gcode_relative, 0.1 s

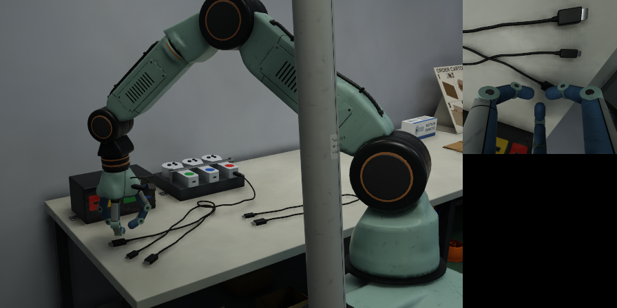R 466 269 29, -1 -6 -100, 11 99 -6, 21, tips 0 -19 133, 16 9 132, -16 9 132. Base. Camera -528 681 525, 78 -56 -29, -58 -82 1

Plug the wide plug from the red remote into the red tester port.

G91 G1 X-1.2 Y-0.7 Z-1.1 A0.0 B0.0 C0.0 S20.8
